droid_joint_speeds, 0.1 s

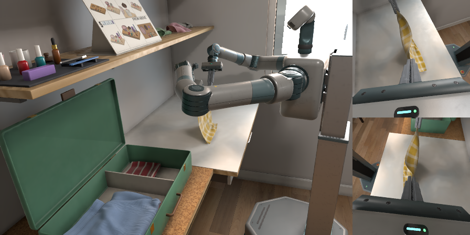R joints 77 38 -61 97 -72 87 -39, 595 -93 251, -14 57 -81, 98 17 -5, 2. L joints 92 58 -83 115 112 -65 146, 550 168 251, 6 -59 -81, -100 -2 -5, 2. Torso joints 685. Base. Camera -126 1422 738, 51 -77 -38, -85 -52 -7

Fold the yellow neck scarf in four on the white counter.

[-0.02, -0.16, -0.06, -0.35, -0.09, 0.03, -0.22, 0.99, -0.11, -0.12, -0.02, -0.30, 0.00, -0.03, -0.22, 1.00, 0.000, 0.000, 0.000, 0.00]
